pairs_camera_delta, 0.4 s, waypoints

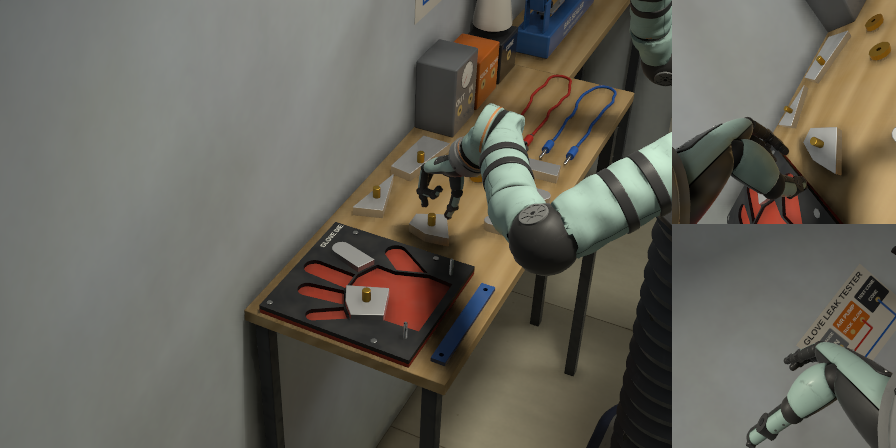R 305 -482 1646, -90 13 -42, -42 -50 76, 81, tips 13 -10 103, 18 89 104, 3 89 105. L 166 -29 1709, -7 85 52, 74 40 -55, 21, tips 13 -16 105, 13 -63 105, 6 -36 62. Base. Camera 1096, -2 -80 -60

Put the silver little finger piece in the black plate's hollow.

R: position x=+0 y=+0 z=+0 rotation rx=+0.1 ry=+0.1 rz=+0.0 | L: position x=+57 y=-12 z=+15 rotation rx=-3.0 ry=+23.8 rz=+25.4 grip=+1 thumb thumb_x=+0 thumb_y=-1 thumb_z=+0 index index_x=+0 index_y=+0 index_z=+0 middle middle_x=+0 middle_y=-1 middle_z=-1 | base forward=+0 left=+0 turn_left=+0.0
